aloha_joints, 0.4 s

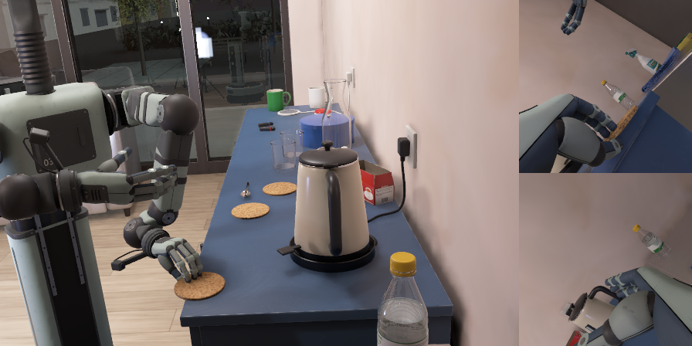R joints 118 37 37 90 -40 -15 39, 582 -38 1149, -20 97 15, 94 23 -24, 81, tips 13 -10 103, 18 89 104, 3 90 105, -11 90 102. L joints 99 -7 16 112 -41 106 -55, 510 47 866, 76 1 -65, -65 0 -76, 11, tips 13 -28 104, 18 -50 105, 3 -52 105, -11 -49 103. Torso joints 712. Camera 1321 -443 1390, -72 62 -32, 67 74 -8
[1.727, -0.120, 0.285, 1.956, -0.712, 1.845, -0.956, 0.13, 0.013, -0.028, 0.104, 0.018, -0.050, 0.105, 0.003, -0.052, 0.105, -0.011, -0.049, 0.103, 2.053, 0.640, 0.651, 1.568, -0.700, -0.267, 0.676, 1.00, 0.013, -0.010, 0.103, 0.018, 0.089, 0.104, 0.003, 0.090, 0.105, -0.011, 0.090, 0.102, 0.712]

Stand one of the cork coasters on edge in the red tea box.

[1.842, -0.072, 0.271, 2.072, -0.733, 1.789, -0.933, 0.00, 0.014, -0.039, 0.101, 0.017, -0.044, 0.103, 0.003, -0.048, 0.104, -0.010, -0.045, 0.102, 2.055, 0.640, 0.651, 1.570, -0.699, -0.266, 0.675, 1.00, 0.013, -0.010, 0.103, 0.018, 0.089, 0.104, 0.003, 0.090, 0.105, -0.011, 0.090, 0.102, 0.712]
